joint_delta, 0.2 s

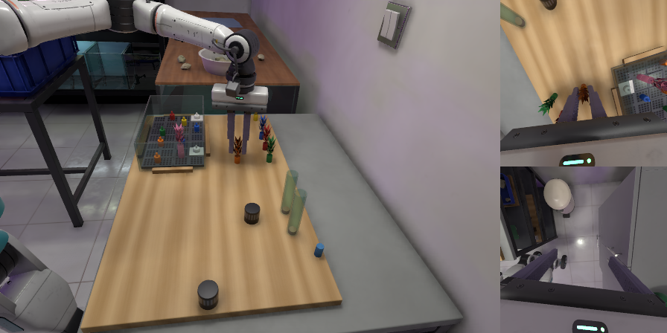R joints -32 126 30 88 121 -85 16, 460 -420 233, 0 0 -100, 0 -100 0, 128. L joints 95 66 -103 84 -87 82 110, 484 443 66, 0 0 -100, -100 -4 0, 22. Torso joints 351. Base. Camera 542 -206 486, -3 81 -59, 100 8 6

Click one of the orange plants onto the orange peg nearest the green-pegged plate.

R501499500500500500500500 L532502482505511513501478 B500500500
